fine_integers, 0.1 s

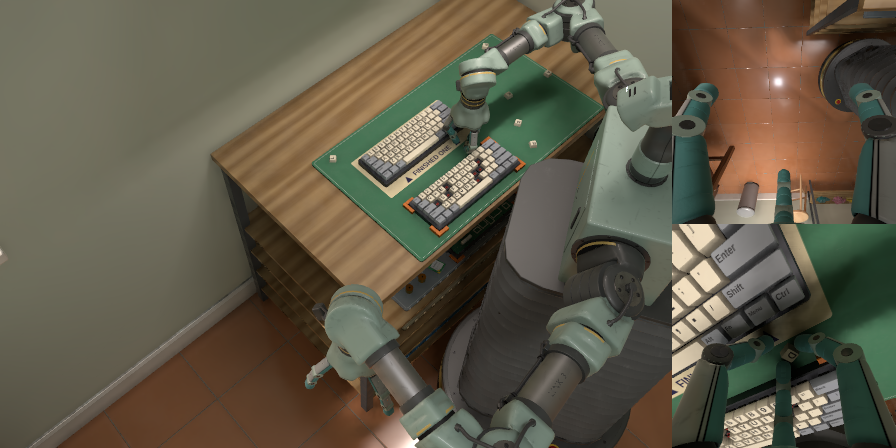R 367 -327 21, 0 0 -100, -100 -1 0, 28, tips 0 -21 147, 19 10 146, -19 10 146. L 403 433 245, 0 0 -100, 0 -100 0, 142, tips 0 82 147, 71 -41 147, -71 -41 147. Base. Camera 257 825 1386, 21 -50 -84, -94 -34 -4
36674,-32732,2086,22337,-22045,-47,2755,0,-2140,14653,1936,1043,14606,-1933,1037,14614,40255,43298,24487,31412,15,-29,14210,0,8200,14657,7109,-4105,14653,-7109,-4104,14653,0,0,0

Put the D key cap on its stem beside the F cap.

36670,-32695,2875,22339,-22044,-47,2768,0,-2122,14588,1938,1059,14604,-1899,1032,14616,40247,43309,24485,31404,15,-17,14210,0,8201,14656,7110,-4105,14652,-7109,-4104,14653,-7,5,2
